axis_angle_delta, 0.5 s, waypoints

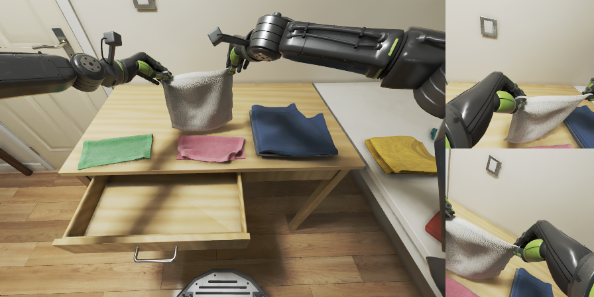R 661 -23 1079, 35 22 -91, 92 8 37, 0, tips 15 39 125, 21 53 126, 4 49 126, -13 47 122, -28 49 109. L 661 182 1057, 29 -73 -62, -96 -20 -22, 0, tips 13 -44 124, 22 -53 126, 1 -51 127, -12 -47 122, -28 -49 110. Base. Head 0 49. Camera 102 1 1346, 66 0 -75, 0 -100 0

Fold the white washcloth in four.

right position: -3.1 0.0 0.7; rotation: -0.03 0.91 -0.41 5.6; thumb: 0.5 4.0 -2.1; index: -0.2 -2.4 -1.2; middle: 0.1 -1.2 -0.7; ring: 0.0 0.0 0.0; little: 0.0 0.0 0.0
left position: -3.1 0.0 0.5; rotation: -0.33 0.94 0.07 7.8; thumb: 0.6 -3.4 -1.9; index: -0.3 2.3 -1.1; middle: 0.5 1.4 -0.9; little: 0.0 0.0 0.0
base: 0.0 0.0 0.0
head: -0.1 0.0
